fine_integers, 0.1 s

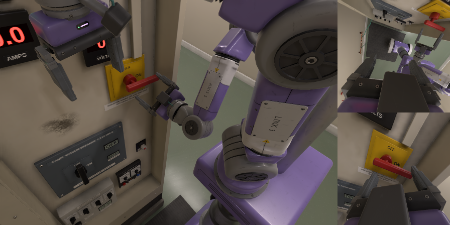R 400 187 1185, 100 3 -1, 3 -82 58, 94. L 275 406 1385, 6 -13 -99, 12 -98 14, 94. Camera -36 510 1603, 51 -50 -70, -64 -76 8
39978,18730,118520,18775,6233,18849,9400,27502,40572,138524,30011,1938,764,9400

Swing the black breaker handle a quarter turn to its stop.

38265,18110,118510,18914,7796,19556,9400,28473,43259,133941,29057,3206,1313,9400
